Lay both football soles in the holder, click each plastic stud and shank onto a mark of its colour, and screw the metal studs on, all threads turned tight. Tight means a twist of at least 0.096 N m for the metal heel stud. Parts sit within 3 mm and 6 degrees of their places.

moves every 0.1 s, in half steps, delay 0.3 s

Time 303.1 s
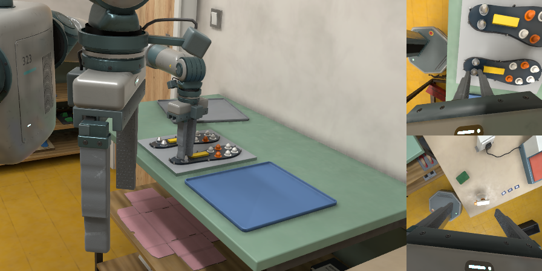C521 R478574367500600500495500400128e399493337 L495643571499600499558501582023e447576641

L500500500500354500500
L500498500500352500500e505504496
L498500499500354500500
L498502499500354500500
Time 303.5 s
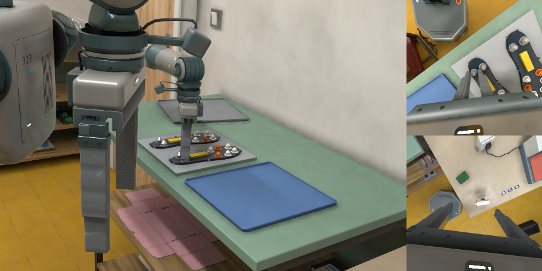C521 R478574367500600500495500400128e399492337 L495643571500600499479501598023e446577641

L497512501500354500500
L497516501500370500500
L499514502500412500500
L497508501500456500477
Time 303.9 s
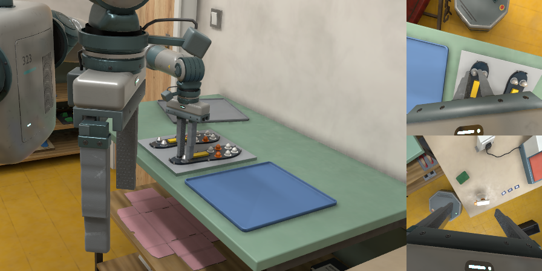C521 R478574367500600500495500400128e399492337 L495643571501600500414501550023e446578641

hold
L498500499
hold
L498500499500518500500
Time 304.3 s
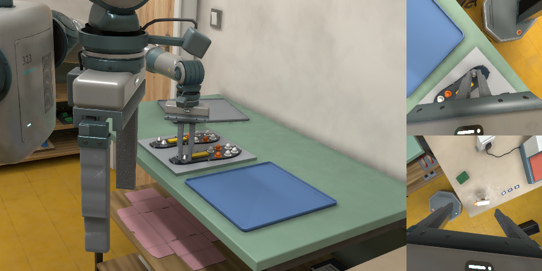C521 R478574367500600500495500400128e399492337 L495645571501600500400501504017e446580641

L498500499500560500500
L498500499500602500500
L498500499500632500500
L498500499500642500500e503488502
L498500499500646500500
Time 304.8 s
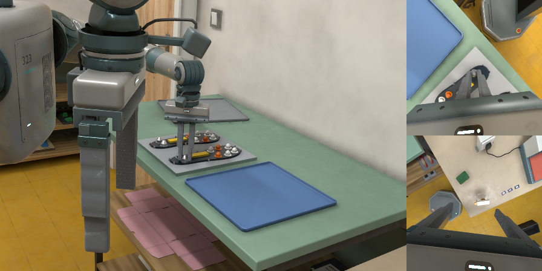C521 R478574367500600500495500400128e399492337 L495645571500600500401500513017e446580641

L498500499500646500500
L497500501500648500500
L497500501500648500500
L497500501500648500500
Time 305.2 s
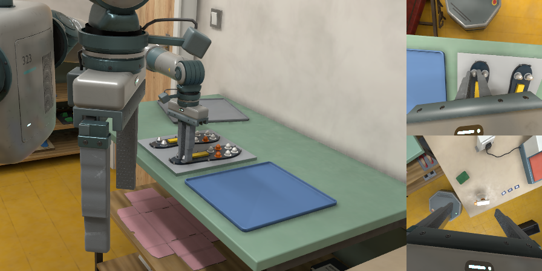C521 R478573367500600500495500400128e399492337 L495645571500600500437500578017e446578641

L497502501500646500500
L497502501500646500500
L497502501500646500500e503492502
L497502501500646500500
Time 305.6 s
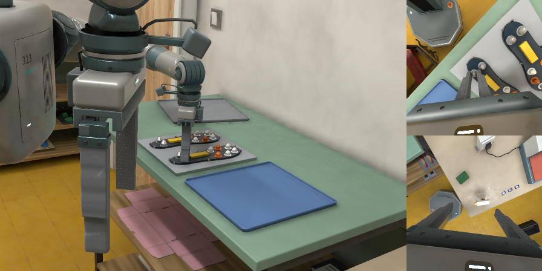C521 R478574367500600500495500400128e399492337 L495645571500600500516500599017e447577641

L497502501500646500500
L497502501500648500500
L497502501500648500500
L497502501500648500500
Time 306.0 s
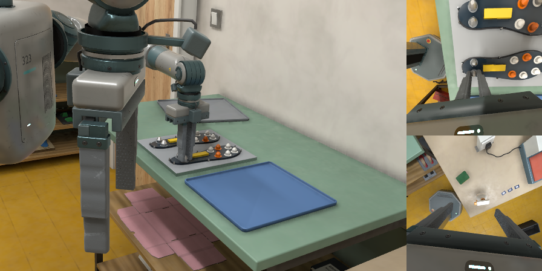C521 R477574367500600500495500400128e399493337 L495645571500600500583500555017e447576641

L497502501500646500500e504490500
L499502502500646500500
L499502502500646500500
L499502502500648500500
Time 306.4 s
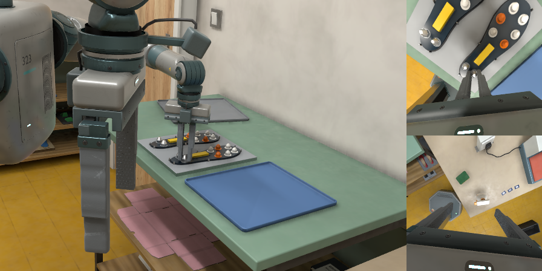C521 R478574367500600500495500400128e399493337 L495645571500600500597500475017e447576641

L499502502500648500500
L499502502500646500500
L499502502500646500500
L499502502500636500500
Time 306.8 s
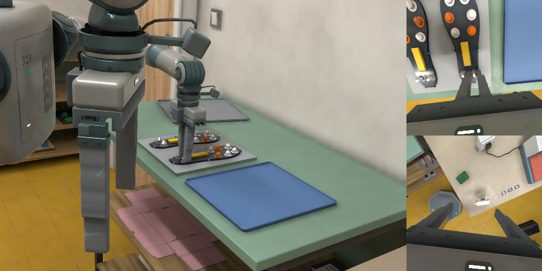C521 R477574367500600500495500400128e399493337 L495645571500600500547500412017e448574641

L499502502500596500500
L499502502500552500500
hold
hold
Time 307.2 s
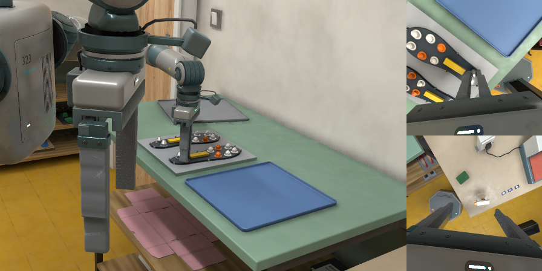C521 R477574367500600500495500400128e399493337 L495645571500600500468500405017e448573641

hold
L500502500500500500510
L500502500500500500506
L500502500500498500500
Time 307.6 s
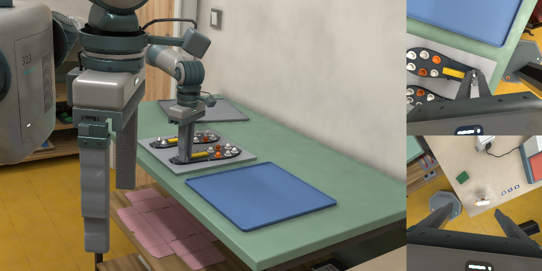C521 R477574367500600500495500400128e399493337 L495645571500600500447500415017e448573641

L497492501500470500500e503494499
L497480501500426500500e502492501
L497474501500386500500e503492499
L497482501500364500500e504496498
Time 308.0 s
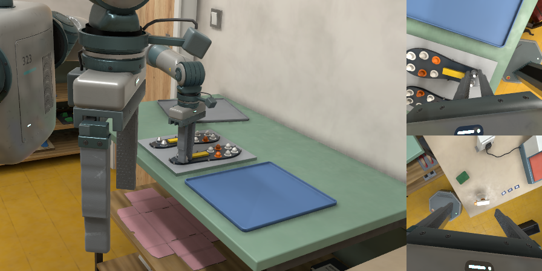C521 R478574367500600500495500400128e399493337 L495646571500600500447500415023e448574641

L498490499500356500500
L498496499500354500500
L498498499500352500500
L497500501500352500500
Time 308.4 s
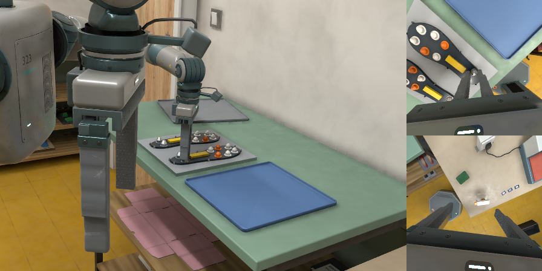C521 R478573367500600500495500400128e399492337 L495643571500600500495500400023e448572642

L497500501500352500500
L497498501500354500500
L498498499500354500500
L500498500500354500500
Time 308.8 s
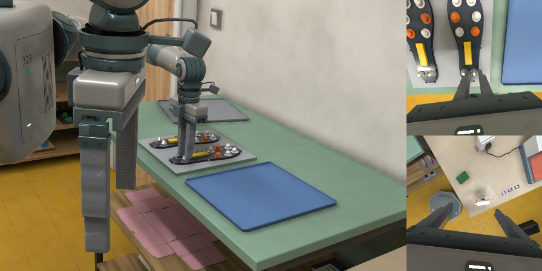C521 R478574367500600500495500400128e399492337 L495643571499600500570501429023e448573641

L500500500500352500500e500502500
L497500501500352500500
L497498501500354500500
L498498499500354500500
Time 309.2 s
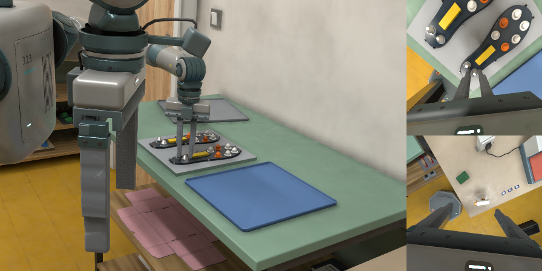C521 R478574367500600500495500400128e399492337 L495643571499600500600501504023e447575641

L498498499500354500500
L498498499501354498500
L499498502501352498500
L499500502500352500500e501502498
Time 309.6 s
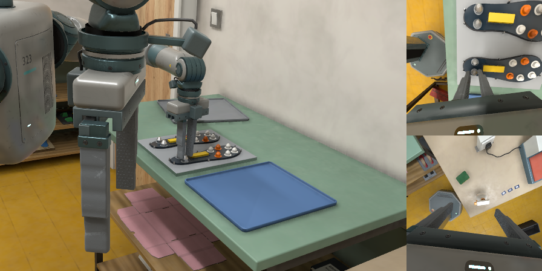C521 R478574367500600500495500400128e399493337 L495643571499600499564501577023e447575642

L499498502500352500500
L497500501500354500500
L497498501500354500500
L498504499500354500500
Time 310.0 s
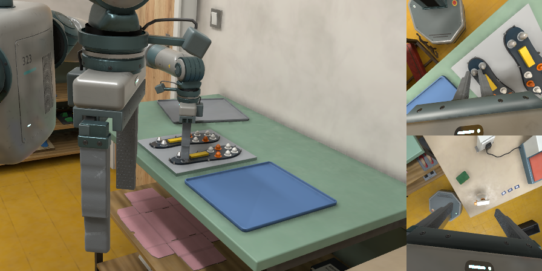C521 R478574367500600500495500400128e399493337 L495643571500600499487501599023e446576641

L500514500500354500500
L500518500500374500500
L497516501500418500500
L497506501500460500477
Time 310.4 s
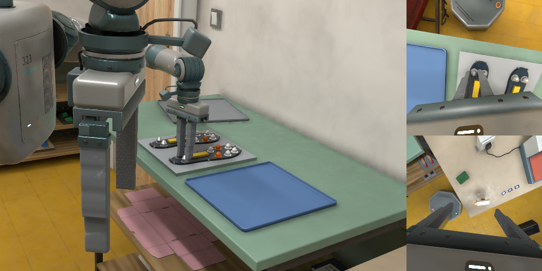C521 R478574367500600500495500400128e399493337 L495643571501600500418501557023e446577641

hold
L498498499
hold
L498498499500520500500
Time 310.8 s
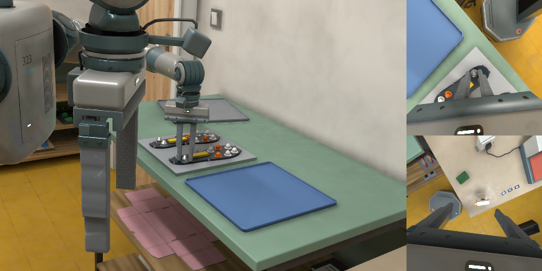C521 R478574367500600500495500400128e399493337 L495645571501600500400501505018e446580641

L498498499500564500500
L498500499500606500500e503488502
L498500499500634500500
L498500499500644500500
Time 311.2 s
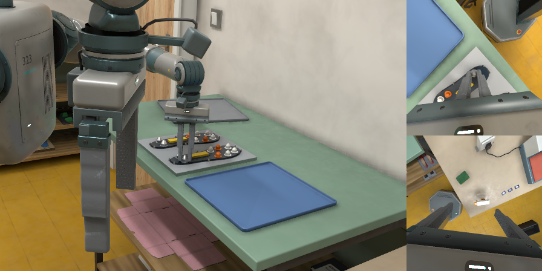C521 R478574367500600500495500400128e399493337 L495645571500600500400500509017e446580641

L497500501500646500500
L497500501500646500500
L497500501500646500500
L497500501500648500500
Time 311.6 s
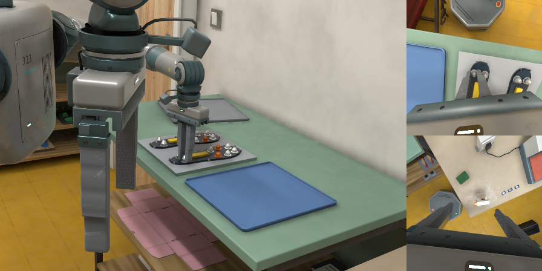C521 R478574367500600500495500400128e399492337 L495645571500600500431500573017e447578641

L497500501500648500500
L497500501500648500500e504490500
L497500501500646500500
L497500501500646500500
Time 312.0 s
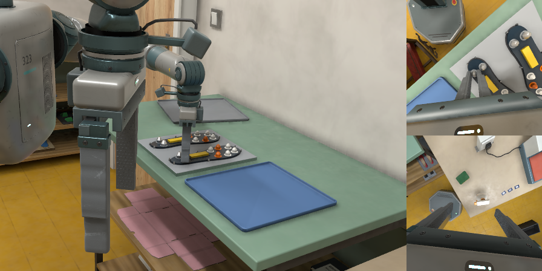C521 R478574367500600500495500400128e399493337 L495645571500600499508500600017e447577641

L497500501500646500500
L497500501500646500500
L496500502500648500500
L496500502500648500500
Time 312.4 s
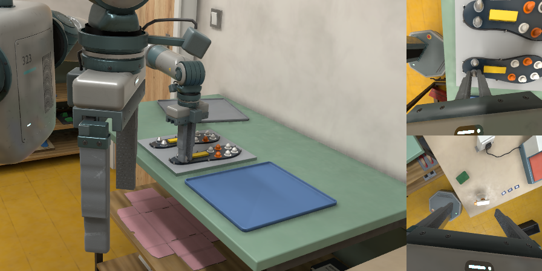C521 R478574367500600500495500400128e399492337 L495646571500600500579500562017e447576641

L498500503500648500500e505490499
L499500502500646500500
L499500502500646500500
L499500502500646500500
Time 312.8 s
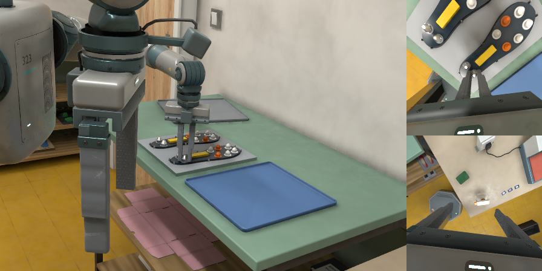C521 R478574367500600500495500400128e399492337 L495646571499600500599500483017e447575641

L499500502500646500500
L499500502500648500500
L500500500500648500500
L500500500500648500500
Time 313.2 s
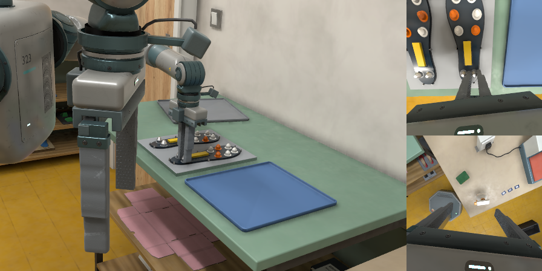C521 R477574367500600500495500400128e399492337 L495646571499600500554501416017e448574641

L500500500500632500500e503492502
L500500500500592500500
hold
hold
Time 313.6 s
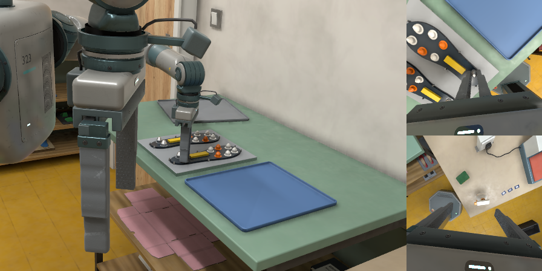C521 R477574367500600500495500400128e399492337 L495646571500600501475500403017e448573641

hold
hold
L500500500500500500510
L500500500500500500506
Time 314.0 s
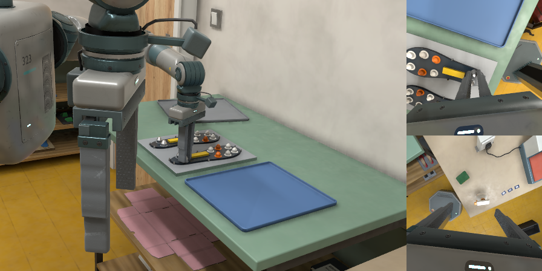C521 R478574367500600500495500400128e399493337 L495646571500600501447500415017e448572641

hold
L497500501
hold
L497490501500466500500
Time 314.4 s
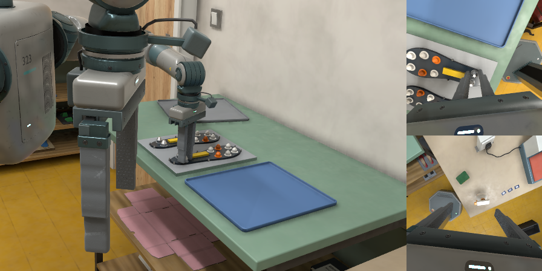C521 R478574367500600500495500400128e399493337 L495646571500600501447500415023e449572641

L497478501500422500500
L497476501501382498500
L497482501501362498500
L498492499500356500500
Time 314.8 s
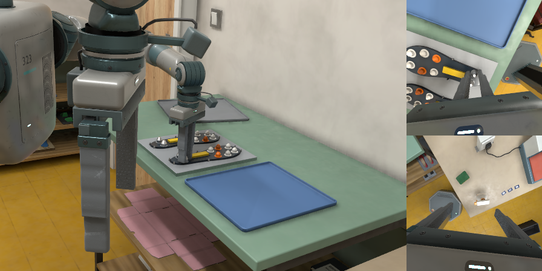C521 R478574367500600500495500400128e399493337 L495645571500600501454500411023e449572641

L498496499500354500500e503500499
L498498499500354500500
L497498501500354500500
L497498501500352500500
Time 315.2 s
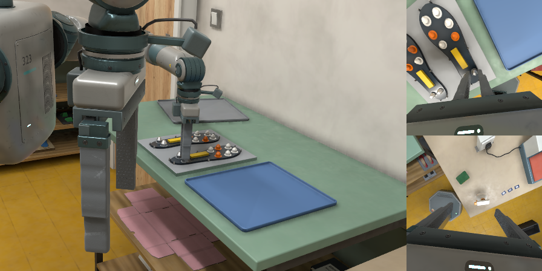C521 R478574367500600500495500400128e399493337 L495643571499600501528501404023e448573641

L497498501500352500500
L498500499500352500500
L500498500501354498500
L500498500501354498500
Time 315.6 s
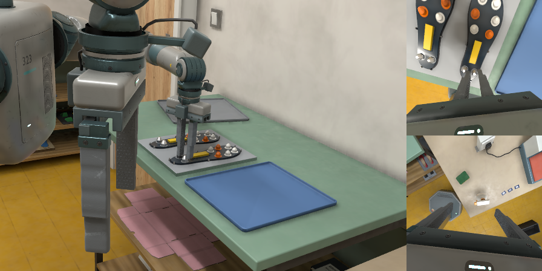C521 R478574367500600500495500400128e399493337 L495643571499600500590501456023e448573641

L498498499501354498500e500500500
L498500499498354499500
L498498499498354499500
L497498501500352500500
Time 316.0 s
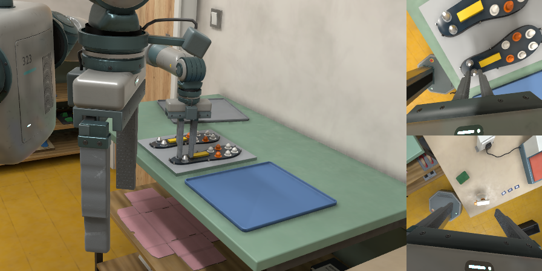C521 R478574367500600500495500400128e399493337 L495643571499600500593501537023e448574641

L497498501500352500500
L499500502500352500500
L500500500500354500500
L500498500500354500500
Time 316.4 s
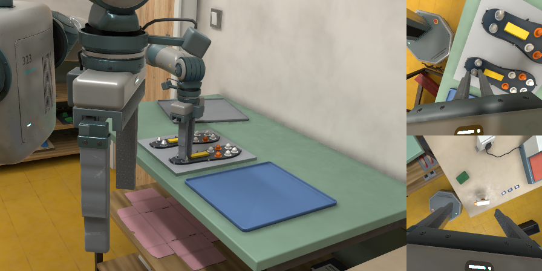C521 R478574367500600500495500400128e399493337 L495643571500600499536501593023e447574642

L498498499500354500500e504502498
L497498501500354500500
L497506501500354500500
L499516502500352500500
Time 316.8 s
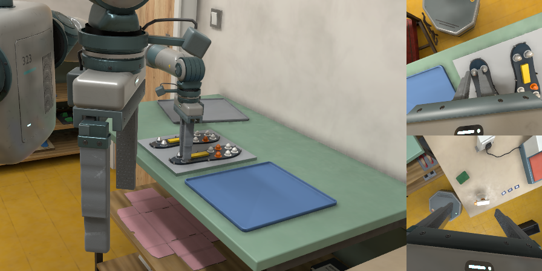C521 R478574367500600500495500400128e399493337 L495643571500600499455501589023e447576641

L499520502502378501500
L497514501502422501500
L498506499500464500477
hold
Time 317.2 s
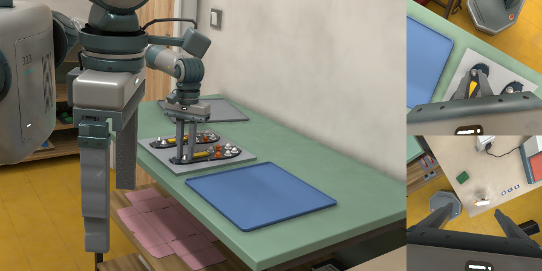C521 R478574367500600500495500400128e399493337 L495644571501600500404501527023e446577641

hold
hold
L498500499500526500500
L498500499500570500500
